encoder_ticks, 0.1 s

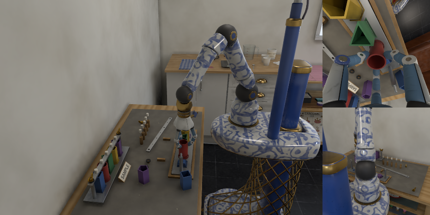R joints -28 21 15 117 -9 42 -71, 364 259 986, 2 0 -100, -50 87 -1, 37, tips 0 -26 146, 23 14 146, -23 14 146. Torso joints 590. Base. Camera 271 1263 1681, 17 -88 -45, -98 -17 -4
1728,2288,2218,3383,1945,2524,1239,37,0,-26,146,23,14,146,-23,14,146,590,0,0,2048

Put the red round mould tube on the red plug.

1726,2301,2215,3386,1939,2510,1243,22,0,-4,136,-2,-1,132,3,-4,130,589,0,0,2048
